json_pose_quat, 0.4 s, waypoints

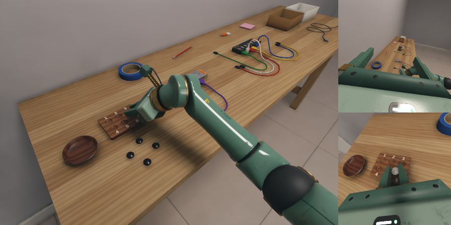R 601 161 51, 24 75 -61, 95 -31 -1, 20. L 481 291 412, 85 -52 -7, -52 -85 -9, 110. Camera 205 8 447, 71 6 -70, 9 -100 0
{"right": {"position": [0.601, 0.161, 0.051], "rotation": [0.262, -0.729, -0.523, -0.355], "gripper": 0.020}, "left": {"position": [0.481, 0.291, 0.412], "rotation": [0.156, 0.695, -0.229, 0.663], "gripper": 0.110}}

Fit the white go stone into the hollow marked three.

{"right": {"position": [0.631, 0.181, 0.043], "rotation": [0.258, -0.734, -0.513, -0.364], "gripper": 0.000}, "left": {"position": [0.480, 0.291, 0.412], "rotation": [0.156, 0.694, -0.230, 0.664]}}
